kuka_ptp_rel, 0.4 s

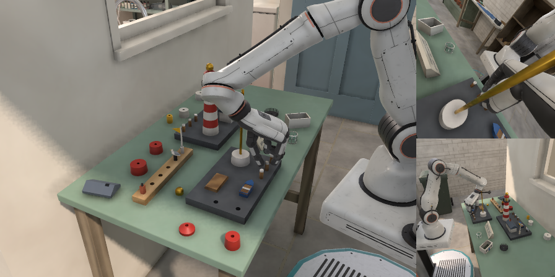R joints -34 17 109 -43 116 135, 373 167 63, -6 -4 -100, -74 -67 7, 7, tips 22 46 176, 22 85 178, 9 63 90, -15 60 81, -32 59 74. Torso joints 410. Base. Camera -68 939 666, 57 -64 -51, -76 -65 -2

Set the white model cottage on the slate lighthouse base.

PTP_REL {A1 0.06, A2 -1.36, A3 -1.08, A4 -2.09, A5 3.65, A6 -2.29}
GRIP(10.7)
SET_middle({middle_x -0.8, middle_y -1.6, middle_z 12.1})
SET_ring({ring_x 0.6, ring_y -3.5, ring_z 7.9})
SET_little({little_x 0.6, little_y -3.1, little_z 7.0})
